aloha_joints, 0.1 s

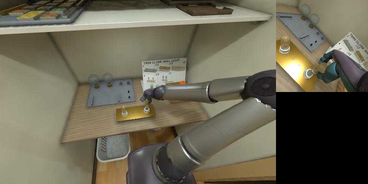R joints 70 33 73 130 95 -17 -124, 454 3 1000, 0 0 -100, 97 23 0, 24, tips 16 26 124, 24 64 126, 7 65 125, -10 42 56, -22 42 51. Torso joints 729. Base. Camera 18 141 1612, 65 -10 -75, -15 -99 0
[1.230, 0.573, 1.279, 2.272, 1.650, -0.295, -2.173, 0.25, 0.016, 0.026, 0.124, 0.024, 0.064, 0.126, 0.007, 0.065, 0.125, -0.010, 0.042, 0.056, -0.022, 0.042, 0.051, 0.729, 0.000, 0.000, 0.000]

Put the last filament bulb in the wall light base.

[1.228, 0.569, 1.256, 2.293, 1.594, -0.274, -2.126, 0.10, 0.018, 0.044, 0.119, 0.023, 0.055, 0.123, 0.006, 0.058, 0.122, -0.011, 0.043, 0.056, -0.021, 0.041, 0.052, 0.729, 0.000, 0.000, 0.000]
